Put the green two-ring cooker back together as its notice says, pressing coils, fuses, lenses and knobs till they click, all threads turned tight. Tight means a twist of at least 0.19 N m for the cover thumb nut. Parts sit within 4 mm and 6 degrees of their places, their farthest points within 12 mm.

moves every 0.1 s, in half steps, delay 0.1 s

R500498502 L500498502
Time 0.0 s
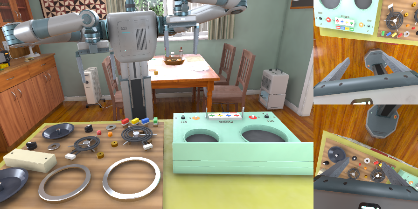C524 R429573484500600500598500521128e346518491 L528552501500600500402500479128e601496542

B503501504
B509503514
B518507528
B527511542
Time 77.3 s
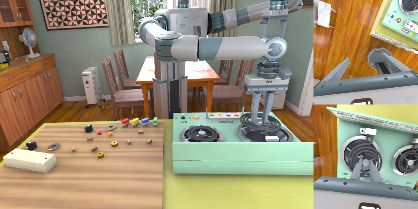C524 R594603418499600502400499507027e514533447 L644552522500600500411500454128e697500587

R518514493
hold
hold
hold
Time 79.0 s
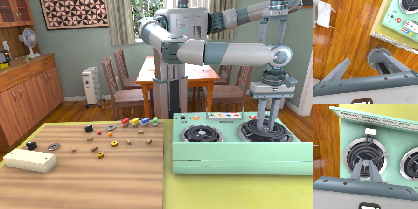C524 R596609416500600500400500507027e516536448 L644552523500600500411500454128e697500587

R498510502
R498512502
R498516502
R496522501
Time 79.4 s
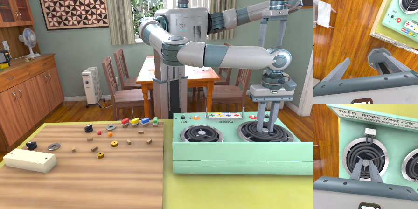C524 R596610416501600499400501507027e516537448 L644552523500600500411500454128e697500587

R496528501
R496530501
hold
hold
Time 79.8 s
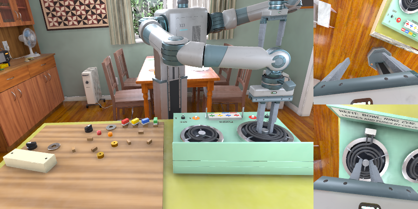C524 R596611416501600499400501507027e516538448 L644551523500600500411500454128e697500587

R496532501
R496540501
R496544501
R496550501
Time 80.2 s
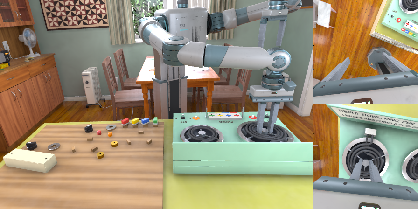C524 R596611416500600499400501507027e517538449 L644551523500600500411500454128e697500587

R496552501
hold
hold
R496538501
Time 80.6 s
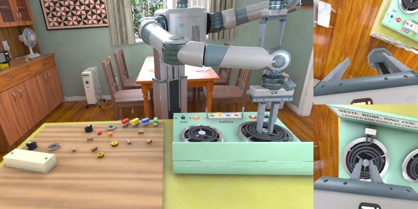C524 R596611416500600498400500507027e517538449 L643551523500600500411500454128e697500586

R496522501
R496508501
R496496501
R496492501502500498500
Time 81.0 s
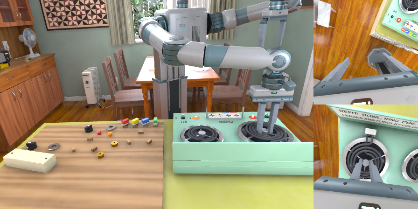C524 R596611416500600499400500507027e516538448 L644552522500600500411500454128e697500587

hold
hold
hold
hold
